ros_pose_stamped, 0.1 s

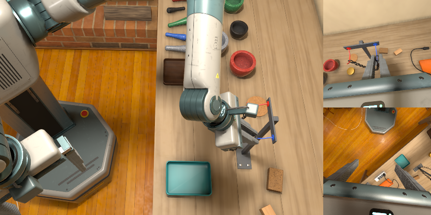R 523 14 1290, 0 0 -100, 0 100 0, 128. L 674 477 1108, 40 50 -77, 78 -63 0, 14. Camera 724 117 1862, -32 27 -91, 61 79 1
right_pose: {position: {x: 0.5227, y: 0.0137, z: 1.2899}, orientation: {x: -0.001, y: -1.000, z: 0.001, w: 0.001}}
right_gripper: {position: 0.1280}
left_pose: {position: {x: 0.6744, y: 0.4774, z: 1.1075}, orientation: {x: -0.848, y: -0.405, z: -0.307, w: 0.147}}
left_gripper: {position: 0.0138}

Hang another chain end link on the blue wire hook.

right_pose: {position: {x: 0.5229, y: 0.0135, z: 1.2898}, orientation: {x: -0.001, y: -1.000, z: 0.000, w: 0.000}}
left_pose: {position: {x: 0.6745, y: 0.4772, z: 1.1075}, orientation: {x: -0.848, y: -0.407, z: -0.307, w: 0.148}}
left_gripper: {position: 0.0458}
